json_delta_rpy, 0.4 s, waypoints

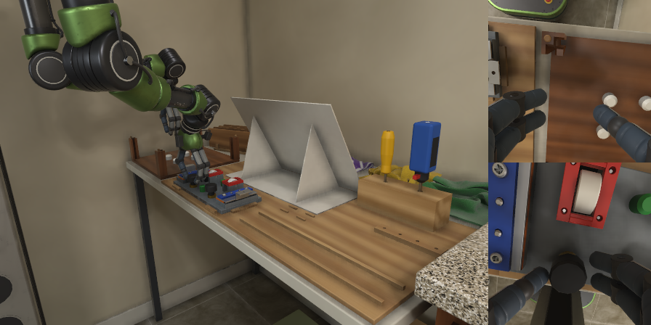R 387 46 56, 0 -1 -100, 29 -96 1, 38, tips 0 -28 145, 12 27 146, -12 27 147. L 426 283 166, 0 0 -100, 0 100 0, 44, tips 0 31 146, 12 -30 146, -12 -30 147. Base. Camera -18 -831 366, 54 80 -28, 82 -57 -5

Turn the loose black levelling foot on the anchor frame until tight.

{"right": {"position": {"x": 0.2, "y": 1.7, "z": 0.6}, "rotation": {"roll": 0.7, "pitch": 0.1, "yaw": 56.4}, "thumb": {"thumb_x": 0.0, "thumb_y": 0.4, "thumb_z": -0.1}, "index": {"index_x": 0.0, "index_y": -0.4, "index_z": -0.1}, "middle": {"middle_x": 0.0, "middle_y": 0.1, "middle_z": -0.1}}, "left": {"position": {"x": -0.2, "y": 0.5, "z": -0.1}, "thumb": {"thumb_x": 0.0, "thumb_y": 0.9, "thumb_z": 0.0}, "index": {"index_x": 0.0, "index_y": 0.1, "index_z": -0.1}, "middle": {"middle_x": 0.0, "middle_y": -0.1, "middle_z": -0.1}}, "base": {"forward": -0.1, "left": 0.2, "turn_left": 0.0}}
